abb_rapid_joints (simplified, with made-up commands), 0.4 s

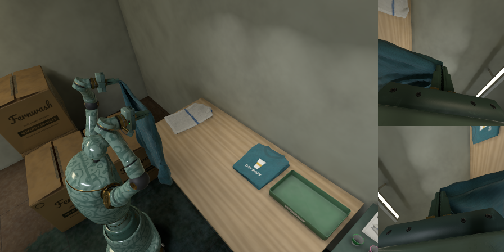R joints 152 35 -55 85 122 -129 -1, 421 -213 751, 95 14 -26, -27 0 -96, 2. L joints 154 37 -59 86 121 -126 -3, 424 215 748, 95 -14 -26, 27 0 96, 3. Torso joints 266. Base. Camera 198 -1112 1428, 33 67 -67, 82 -55 -14
T_ROB_R: MoveAbsJ [152.3,35.5,-55.1,85.3,121.6,-129.2,-1.3], v10, fine, tool0;
T_ROB_R: g_MoveTo 1.9;
T_ROB_L: MoveAbsJ [154.1,36.6,-58.8,85.6,121.4,-125.6,-2.7], v10, fine, tool0;
T_ROB_L: g_MoveTo 3.0;
Set_torso [265.9];
Set_base [0.0,0.0,0.0];

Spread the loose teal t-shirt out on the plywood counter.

T_ROB_R: MoveAbsJ [152.3,35.5,-55.0,85.4,121.5,-129.2,-1.3], v10, fine, tool0;
T_ROB_R: g_MoveTo 0.0;
T_ROB_L: MoveAbsJ [154.1,36.6,-58.8,85.7,121.3,-125.6,-2.7], v10, fine, tool0;
T_ROB_L: g_MoveTo 0.0;
